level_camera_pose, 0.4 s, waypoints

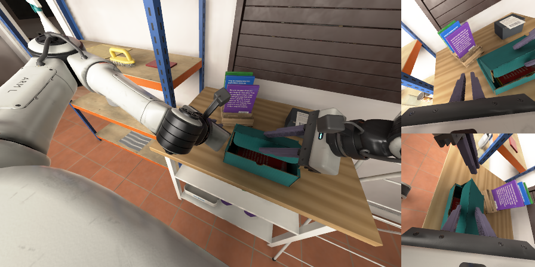R 204 317 271, -36 73 58, 38 -46 80, 43. L 54 312 345, 34 60 72, 78 25 -57, 16. Base. Camera 450, 0 72 70, 100 0 0
R551579318464573558538454580043 L514578336534560572578525443016 B500500500

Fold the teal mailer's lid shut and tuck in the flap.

R550585316467569565535446576046
